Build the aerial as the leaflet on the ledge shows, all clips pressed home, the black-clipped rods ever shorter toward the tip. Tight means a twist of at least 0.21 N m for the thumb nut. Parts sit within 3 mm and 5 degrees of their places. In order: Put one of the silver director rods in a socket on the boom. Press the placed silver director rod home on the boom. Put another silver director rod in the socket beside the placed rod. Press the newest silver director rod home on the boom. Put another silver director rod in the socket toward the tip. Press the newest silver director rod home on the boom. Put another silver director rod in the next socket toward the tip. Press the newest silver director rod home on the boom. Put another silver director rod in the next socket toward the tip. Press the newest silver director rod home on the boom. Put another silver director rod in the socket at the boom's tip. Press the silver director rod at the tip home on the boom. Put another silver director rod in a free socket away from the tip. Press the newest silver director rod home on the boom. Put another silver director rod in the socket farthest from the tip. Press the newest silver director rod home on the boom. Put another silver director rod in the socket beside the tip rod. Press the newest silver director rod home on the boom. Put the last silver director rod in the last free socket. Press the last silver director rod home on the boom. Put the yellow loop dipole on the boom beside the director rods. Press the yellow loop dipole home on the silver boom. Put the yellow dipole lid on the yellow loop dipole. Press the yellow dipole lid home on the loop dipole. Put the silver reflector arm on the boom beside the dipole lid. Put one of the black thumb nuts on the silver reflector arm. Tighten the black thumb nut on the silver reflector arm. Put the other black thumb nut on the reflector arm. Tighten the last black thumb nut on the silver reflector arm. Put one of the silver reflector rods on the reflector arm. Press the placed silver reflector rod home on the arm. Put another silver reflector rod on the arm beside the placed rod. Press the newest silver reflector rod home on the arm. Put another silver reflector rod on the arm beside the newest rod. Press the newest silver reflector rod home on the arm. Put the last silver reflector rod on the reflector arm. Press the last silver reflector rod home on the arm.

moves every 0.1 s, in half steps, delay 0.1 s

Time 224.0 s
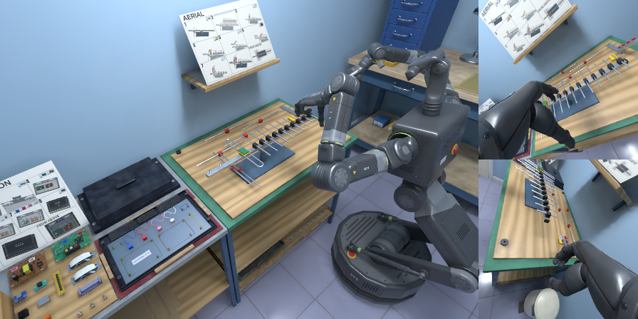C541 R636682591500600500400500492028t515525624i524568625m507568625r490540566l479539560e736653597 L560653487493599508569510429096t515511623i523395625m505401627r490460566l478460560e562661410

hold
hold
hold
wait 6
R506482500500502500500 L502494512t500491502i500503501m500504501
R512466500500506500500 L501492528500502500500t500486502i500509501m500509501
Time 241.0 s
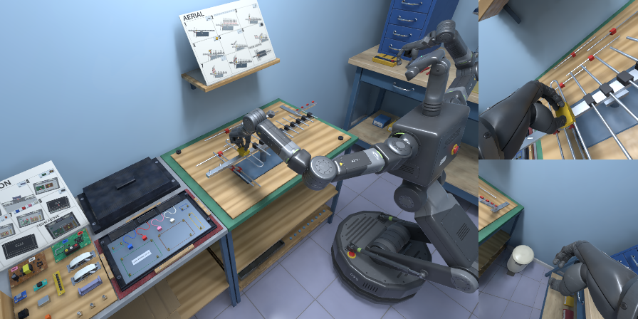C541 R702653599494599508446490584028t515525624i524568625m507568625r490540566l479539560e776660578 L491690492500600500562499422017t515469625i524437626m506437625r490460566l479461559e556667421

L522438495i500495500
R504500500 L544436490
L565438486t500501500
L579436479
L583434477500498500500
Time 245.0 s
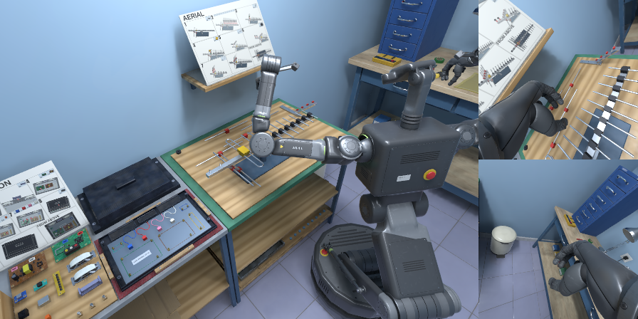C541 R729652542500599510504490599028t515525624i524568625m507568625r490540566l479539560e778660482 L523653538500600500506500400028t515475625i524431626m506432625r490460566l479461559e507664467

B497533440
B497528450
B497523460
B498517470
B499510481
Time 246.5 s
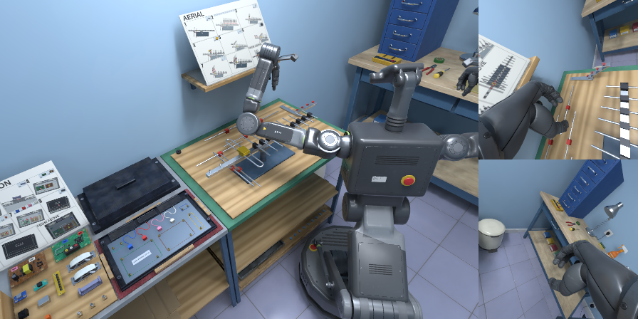C541 R731653523502599510522490597028t515525624i524568625m507568625r490540566l479539560e767660455 L533653562500600500482500402039t515480625i524426626m506426626r490460566l479461559e499662494

L564558550500518500500
L564570550500518500500
L562576548500518500500
L560578548502518500500
L560578550502518500500
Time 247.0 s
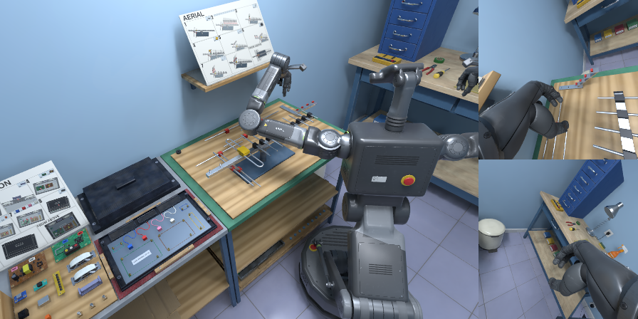C541 R731653523502599510522490597028t515525624i524568625m507568625r490540566l479539560e767660455 L549671575500600500467500406040t515481625i524425626m506426625r490460566l479461559e501664500

L562572556500518498500e515504535
L562566562500520498500
L565554570502520500500
L567548574502520500500
L565542578502522500500
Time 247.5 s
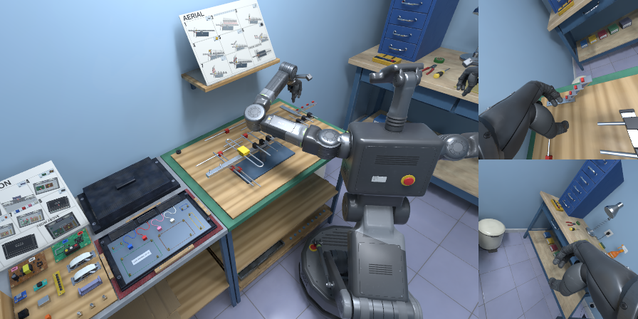C541 R731653523502599510522490597028t515525624i524568625m507568625r490540566l479539560e767660455 L566689591500600500451500413040t515481625i524425626m506426625r490460566l479461559e506666511

L559542580500526500500
L543548576500528500500
L525554569502530500500
L500556550502528500500e531520529
L481554531502524500500
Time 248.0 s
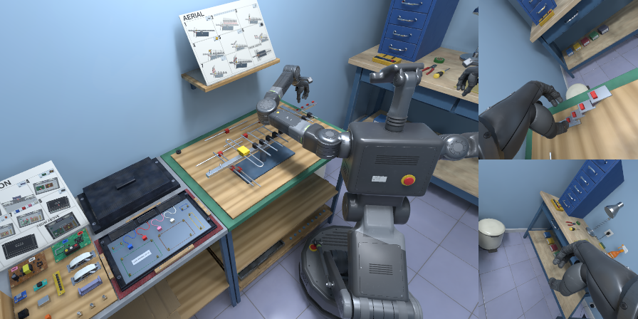C541 R731653523502599510522490597028t515525624i524568625m507568625r490540566l479539560e767660455 L577702611500600499431499428040t515481625i524425626m506426625r490460566l479461559e521670529

L475548515502518500500
L476540507502512500500
L484528503500506500500
L492518500
L498508498
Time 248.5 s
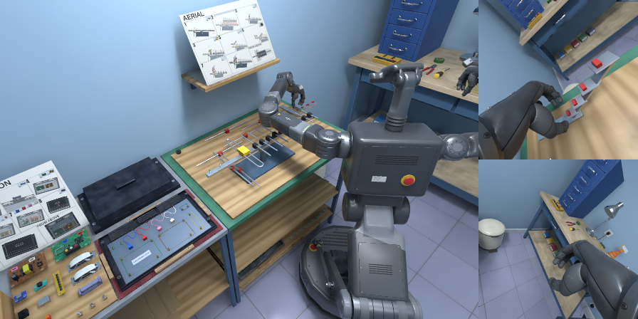C541 R731653523502599510522490597028t515525624i524568625m507568625r490540566l479539560e767660455 L572713615500600500422500437040t515481625i524425626m506426625r490460566l479461559e523675531

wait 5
L500496498
hold
hold
hold
Le500492500
Le498482498
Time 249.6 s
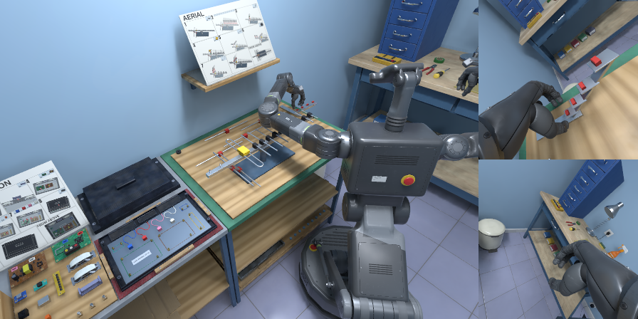C541 R731653523502599510522490597028t515525624i524568625m507568625r490540566l479539560e767660455 L572714614500600500423500437040t515481625i524425626m506426625r490460566l479461559e523675531

Le498476498
L498498496500502500500e498476498
Le500480498
hold
hold
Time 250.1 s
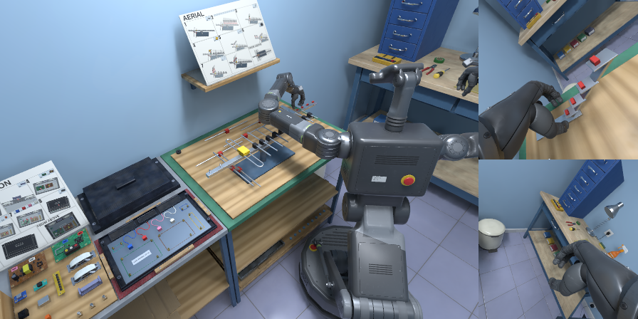C541 R731653523502599510522490597028t515525624i524568625m507568625r490540566l479539560e767660455 L572714614500600500422499437040t515481625i524425626m506426625r490460566l479461559e522670530

hold
L500498500
hold
L500500498
L500512498
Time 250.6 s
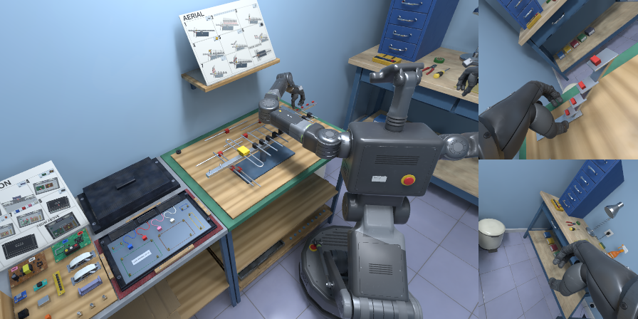C541 R731653523502599510522490597028t515525624i524568625m507568625r490540566l479539560e767660455 L572714614500600500422500437040t515481625i524425626m506426625r490460566l479461559e522670530

L500524498
L500532500502500498500
L500534500
L500530500
L500526498
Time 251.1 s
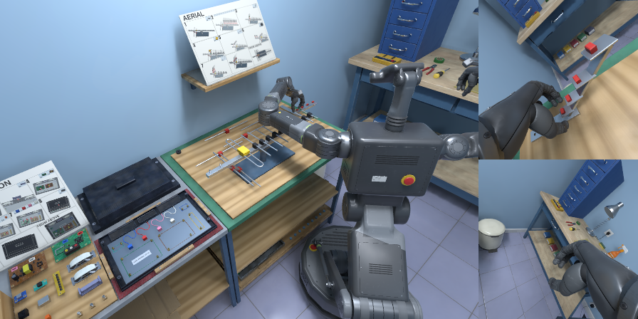C541 R731653523502599510522490597028t515525624i524568625m507568625r490540566l479539560e767660455 L572721615501600500422501437040t515481625i524425626m506426625r490460566l479461559e522673530

L500522498
L500520498
L500514500
L500510500
L498504498
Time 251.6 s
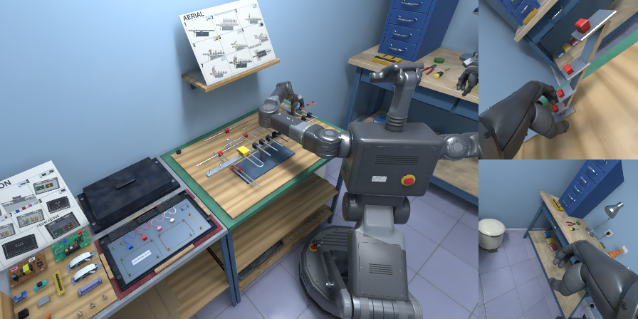C541 R731653523502599510522490597028t515525624i524568625m507568625r490540566l479539560e767660455 L572727615501600500422501437040t515481625i524425626m506426625r490460566l479461559e522676530

hold
Lt500495500i500505500m500504500
Lt500494500i500506500m500505500
Li500506500m500505500
L500504498t500494500i500506500m500505500
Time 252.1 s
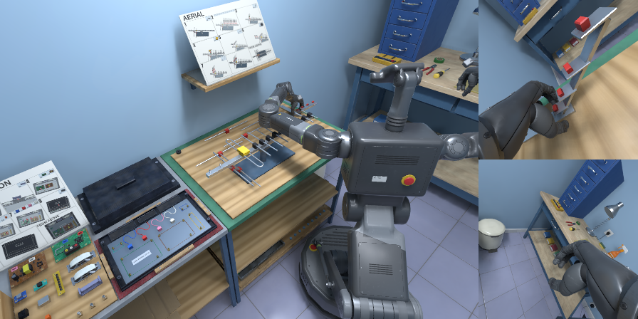C541 R731653523502599510522490597028t515525624i524568625m507568625r490540566l479539560e767660455 L572727615500600500422501437035t515480625i524429626m506429625r490460566l479461559e522676530

Lt500494500i500506500m500505500
Lt500494500i500507500m500505500
Lt500493499i500507499m500505500
Lt500492499i500502499m500505500
Lt500497499m500503500
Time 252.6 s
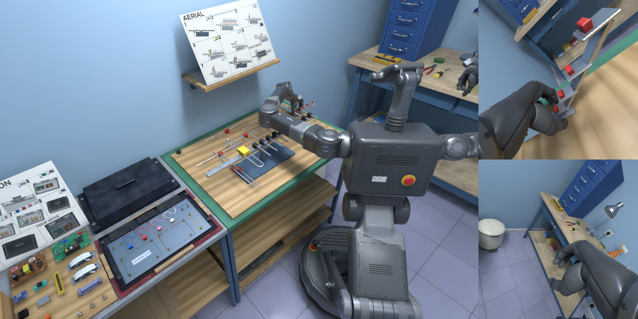C541 R731653523502599510522490597028t515525624i524568625m507568625r490540566l479539560e767660455 L572727615500600500422500437024t515476625i524438626m506437625r490460566l479461559e522676530

Lt500490498i499505499m500502499r500500499
Lt501483496i498509498m499506497r500500497l500500498
Lt502475493i498512497m499509496l501500497
Lt502476493r500500497
Lt502476493r500500497l501499497
Li498511496r500500497
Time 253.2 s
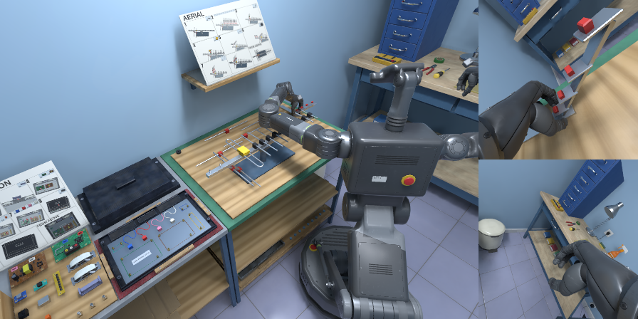C541 R731653523502599510522490597028t515525624i524568625m507568625r490540566l479539560e767660455 L572727615500600500422501437021t515475625i524439626m506439625r490460563l479461557e522676530

Lm500509496r500500497l500500498
Lr500500497l500500498
L500502498
L500498498r500499498l500499498
L500492498500498500500
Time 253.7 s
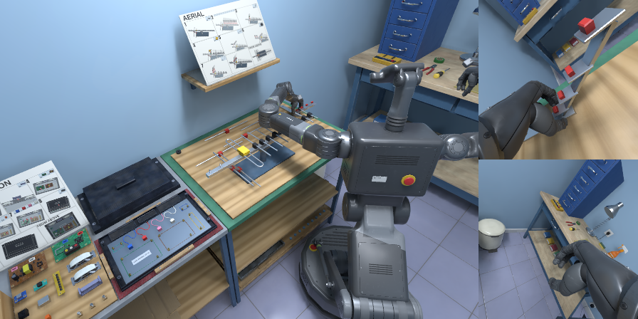C541 R731653523502599510522490597028t515525624i524568625m507568625r490540566l479539560e767660455 L572727615500600500422500437021t515475625i524440626m506439625r490460559l479460553e522676530

L500484500500494500500
L498476500500490500500r500499499l500499499
L498478498502486498500e492482494
L500484496502482498500
L500488498500478500500t503476493r499499499
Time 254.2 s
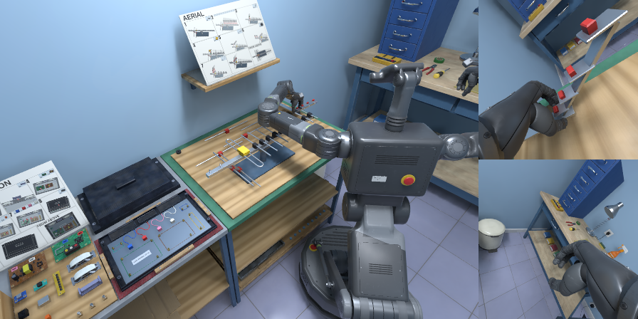C541 R731653523502599510522490597028t515525624i524568625m507568625r490540566l479539560e767660455 L572724615501600501427501431021t514475625i524440626m506439625r491459557l478458551e521674529

L500490500500476500500
L500488500500472500500
L500482500500468500500
L502466500500466500500
L502458498500464500500
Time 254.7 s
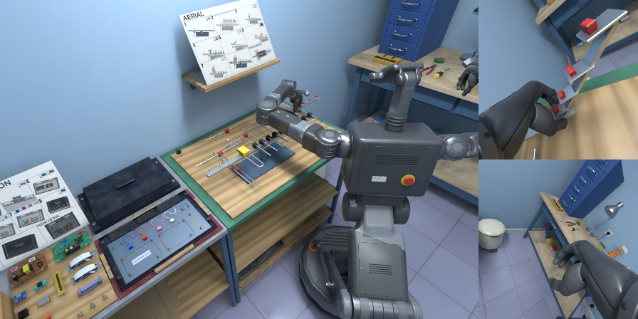C541 R731653523502599510522490597028t515525624i524568625m507568625r490540566l479539560e767660455 L572721615501600501447501415021t515475625i524439626m506438625r490458556l478458551e519670528

L502460496500464500500
L500470496500468500500
L498478498500474500500e506478504
L498480498498476500500
R500498498 L498482498500480500500
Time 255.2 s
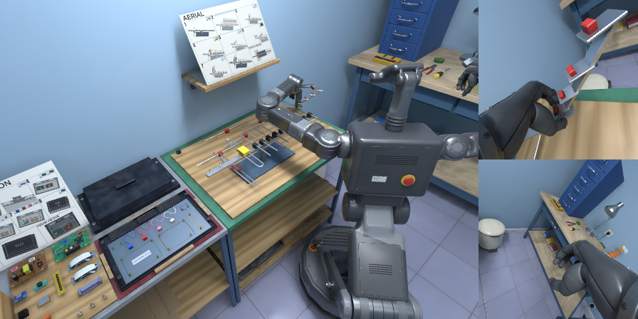C541 R731653523502599510522490597028t515525624i524568625m507568625r490540566l479539560e767660455 L572713615501600501473501404021t515475625i524439626m506438625r490458556l478458551e519665527

L500486496500486500500
hold
hold
L498496500
hold
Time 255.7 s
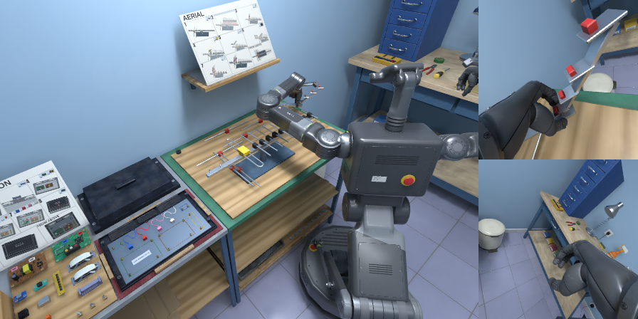C541 R731653523502599510522490597028t515525624i524568625m507568625r490540566l479539560e767660455 L572711615500600500482500402021t515475625i524439626m506438625r490458556l478458551e520663527

Lt504476493r500499499 B499501500
B495506501
B487515504
B478524506
B470533508
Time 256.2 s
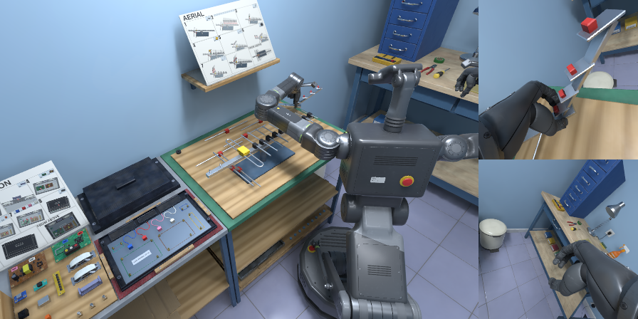C541 R725653520501600510522490597028t515525624i524568625m507568625r490540566l479539560e761660452 L566711611500600500482500402021t516474625i524439626m506439625r490457556l478458551e513663522

B463540510
B459545511
B456548512
B455548512
B456547512
